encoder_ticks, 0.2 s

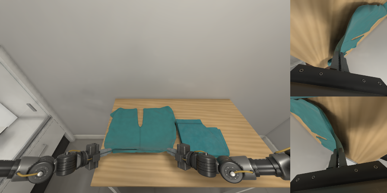R joints 47 50 -108 122 16 -35 -3, 411 -140 110, 53 57 -63, -77 1 -64, 4. L joints 53 60 -116 118 17 -16 -1, 410 208 109, 50 -64 -59, 77 0 64, 4. Torso joints 875. Base. Head 0 42. Camera 134 0 778, 74 0 -67, 0 -100 0
2585,2622,814,3432,2226,1647,2010,4,2649,2729,727,3386,2238,1862,2036,4,875,0,0,2048,2049,2526

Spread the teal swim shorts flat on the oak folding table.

2548,2620,806,3425,2251,1657,1983,6,2620,2723,706,3381,2270,1865,2018,5,874,0,0,2048,2047,2527
